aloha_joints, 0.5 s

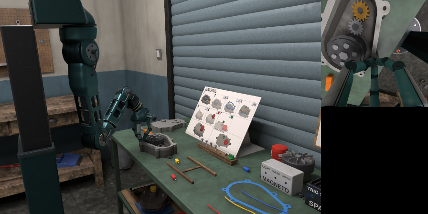R joints -35 -3 132 -25 -96 -149, 350 133 70, 0 0 -100, -99 11 0, 5, tips 0 -10 152, 10 6 151, -9 5 152. Torso joints 721. Base. Camera -109 -996 520, 44 87 -24, 89 -46 -5
[-0.612, -0.045, 2.295, -0.440, -1.679, -2.595, 0.03, 0.000, -0.010, 0.152, 0.010, 0.006, 0.151, -0.009, 0.005, 0.152, 0.721, 0.000, 0.000, 0.000]

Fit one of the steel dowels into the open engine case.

[-0.612, -0.019, 2.328, -0.443, -1.736, -2.622, 0.00, 0.000, -0.004, 0.149, 0.003, 0.000, 0.147, -0.002, 0.002, 0.149, 0.721, 0.000, 0.000, 0.000]
